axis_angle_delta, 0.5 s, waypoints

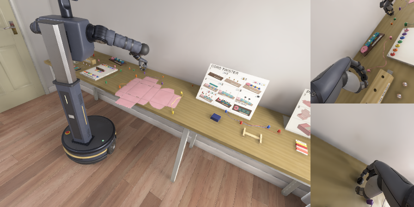R 517 -431 17, -14 -17 -98, 77 -64 0, 19, tips 15 23 125, 15 70 126, 7 44 74, -10 40 66, -21 39 59. L 520 170 133, 1 0 -100, -70 71 -1, 19, tips 15 -30 125, 24 -63 125, 6 -64 126, -9 -41 62, -21 -39 57. Base. Camera -1022 -819 723, 80 12 -59, 20 -98 8

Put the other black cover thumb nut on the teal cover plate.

right position: -0.1 -0.3 -0.1; rotation: 0.76 -0.65 0.00 32.9; gripper: 1.9; thumb: 0.0 0.0 0.0; index: 0.0 0.0 0.0; middle: 0.0 0.0 0.0; ring: 0.0 0.0 -0.1; little: 0.0 0.0 0.0
left position: 0.0 0.0 0.0; gripper: 0.4; thumb: 0.0 -0.3 -0.1; index: 0.0 0.2 -0.1; middle: 0.0 0.2 0.0; ring: 0.0 0.0 0.0; little: 0.0 0.0 0.0
base: 0.0 0.0 0.0
